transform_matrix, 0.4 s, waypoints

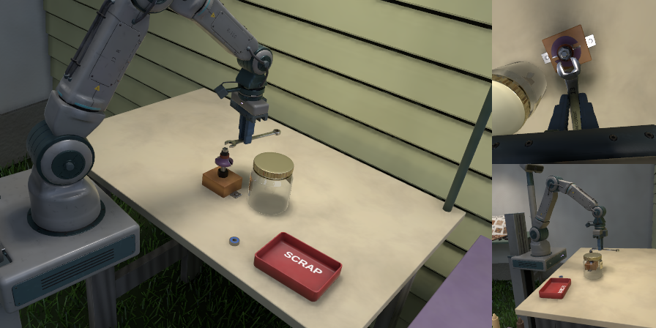R 544 -55 140, 0 1 -100, 16 99 1, 14. Base. Camera -291 -865 763, 62 59 -52, 73 -67 11
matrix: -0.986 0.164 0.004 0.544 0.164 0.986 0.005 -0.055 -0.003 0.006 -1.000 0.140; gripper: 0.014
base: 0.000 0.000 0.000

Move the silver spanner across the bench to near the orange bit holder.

matrix: -0.985 0.173 0.004 0.537 0.173 0.985 0.005 -0.056 -0.003 0.006 -1.000 0.130; gripper: 0.000
